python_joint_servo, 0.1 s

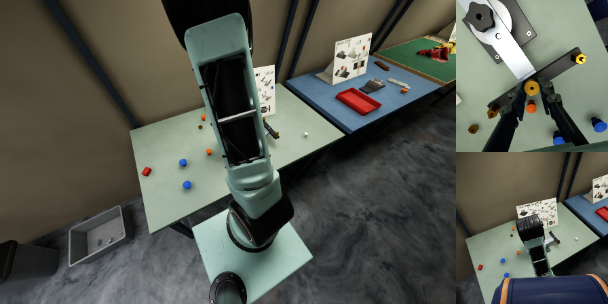R joints -8 27 -28 123 22 35 73, 409 -108 125, 0 0 -100, -95 33 0, 25. Torso joints 453. Base. Head -27 55. Camera -16 102 719, 51 -26 -82, -46 -89 0
arm.servo_j([-0.147, 0.470, -0.491, 2.154, 0.387, 0.606, 1.281])
arm.gripper.move(0.025)
torso.move(0.453)
base.move(0.000, 0.000, 0.000)
head.move(-0.474, 0.960)

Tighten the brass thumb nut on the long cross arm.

arm.servo_j([-0.243, 0.492, -0.603, 2.163, 0.483, 0.614, 1.651])
arm.gripper.move(0.000)
head.move(-0.473, 0.960)
